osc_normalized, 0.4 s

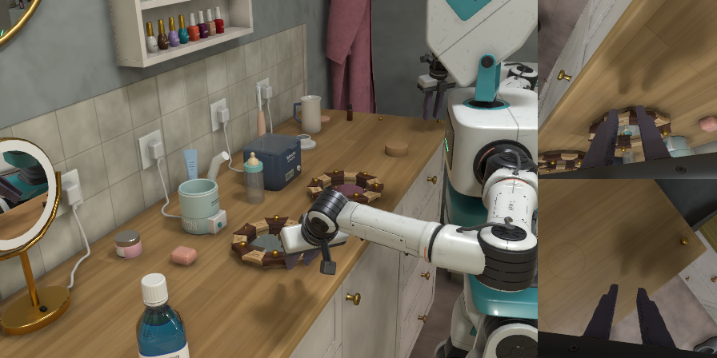R 142 -768 77, 8 -25 -96, -88 -47 5, 30. L 467 289 63, 33 -56 -76, 86 51 0, 29. Base. Camera 276 1338 715, 21 -90 -39, -98 -21 -5

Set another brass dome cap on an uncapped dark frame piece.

[-0.156, -0.591, -0.063, -0.115, -0.075, -0.434, 0.53, 0.000, 0.000, 0.000, 0.000, 0.000, 0.000, 0.55, 0.000, 0.000, 0.000]
